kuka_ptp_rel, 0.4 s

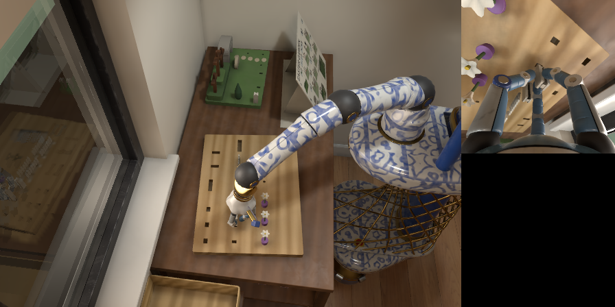R joints -38 65 -2 53 -3 56 33, 596 377 74, 14 2 -99, 99 9 14, 14, tips 0 -14 147, 14 8 147, -13 7 148. Torso joints 548. Base. Camera 485 1035 1299, 11 -60 -79, -99 -13 -4

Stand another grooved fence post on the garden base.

PTP_REL {A1 3.06, A2 -9.51, A3 0.16, A4 9.97, A5 0.11, A6 -0.39, A7 -3.10}
GRIP(0.0)
